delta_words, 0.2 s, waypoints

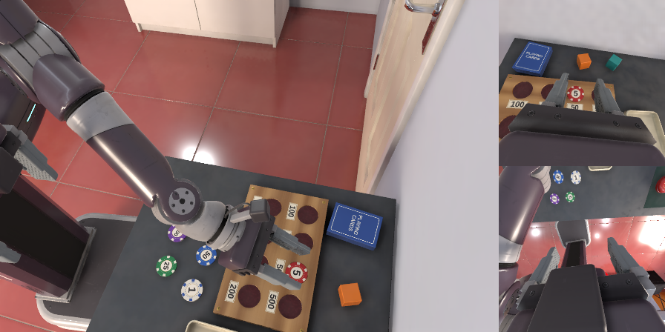R -290 366 180, 0 100 0, -13 0 -99, 94. L 32 597 176, 78 57 -27, -32 0 -95, 49. Camera 1466, -6 85 53, 100 7 0

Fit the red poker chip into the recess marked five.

R right 0 tipaway 0 L right 1 down 3 near 1 tipright 1
